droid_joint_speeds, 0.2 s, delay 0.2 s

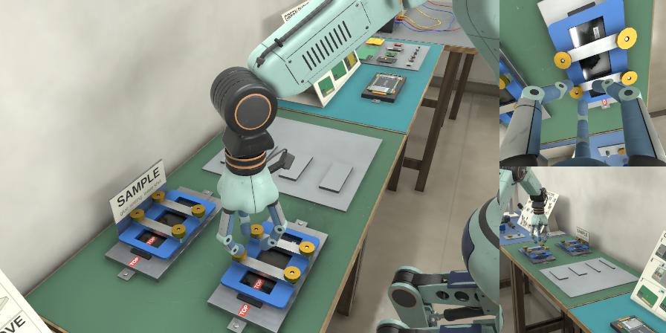R joints -44 29 87 -9 58 -83, 379 376 78, -1 -1 -100, -67 74 0, 33, tips 0 -25 147, 21 13 147, -21 12 146. Torso joints 146. Base. Camera 137 805 554, 40 -73 -56, -88 -47 -2

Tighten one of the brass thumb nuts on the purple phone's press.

[0.01, 0.12, -0.10, -0.02, 0.01, -2.02, 0.76, 0.000, 0.000, 0.000, 0.000, 0.000, 0.000, 0.000, 0.000, 0.000, 0.000, 0.000, 0.000, 0.00]
